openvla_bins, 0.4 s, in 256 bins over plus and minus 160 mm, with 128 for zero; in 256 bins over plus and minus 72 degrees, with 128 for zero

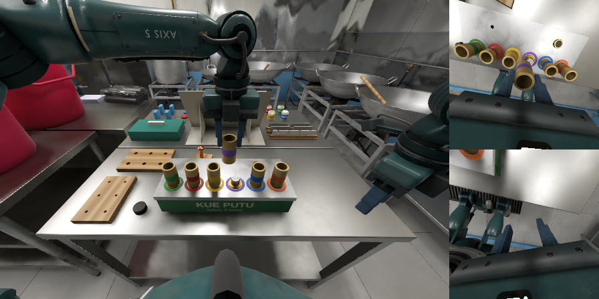R 304 106 307, 1 79 61, 90 -27 33, 50. L 12 -20 374, -1 79 62, 100 1 -1, 37. Base. Head 1 38. Camera 468, 0 -79 -62

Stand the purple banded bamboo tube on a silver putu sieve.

128 128 128 128 128 128 117 142 164 151 128 128 128 0 128 128 128 128 128
